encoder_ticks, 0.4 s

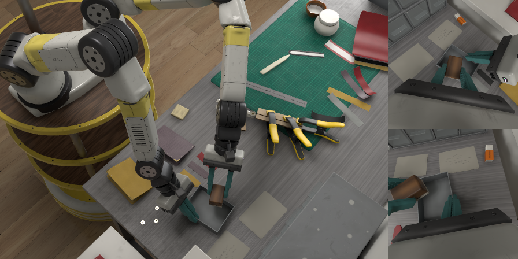R joints -24 54 -26 114 152 20 33, 680 -89 24, 54 7 -84, 13 -99 0, 1. L joints 33 65 54 98 117 -29 -14, 693 6 82, 26 -46 -85, -87 -50 0, 39. Camera 977 -414 1301, -34 38 -86, 74 67 0
1770,2666,1756,3348,3783,2278,2424,1,2424,2782,2661,3168,3378,1716,1890,39

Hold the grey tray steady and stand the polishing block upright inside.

1768,2668,1755,3347,3785,2278,2424,0,2414,2862,2720,3092,3411,1626,1725,0
